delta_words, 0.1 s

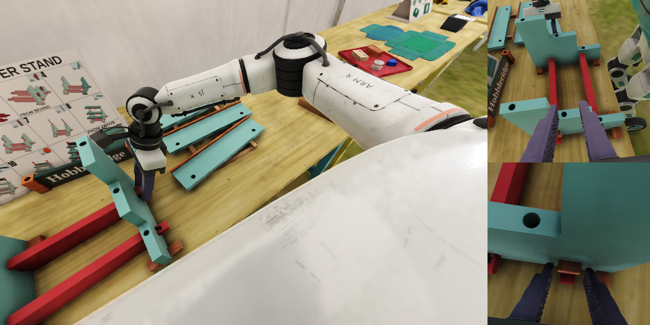R -288 456 227, -36 89 -28, -61 0 79, 44. L -543 225 -48, 54 73 42, 61 0 -79, 30. Base. Head -31 55. Camera 516, 0 82 57, 100 0 0

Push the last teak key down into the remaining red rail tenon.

R right 3 up 11 away 2 tipaway 0 L right 0 B500500500 E500500
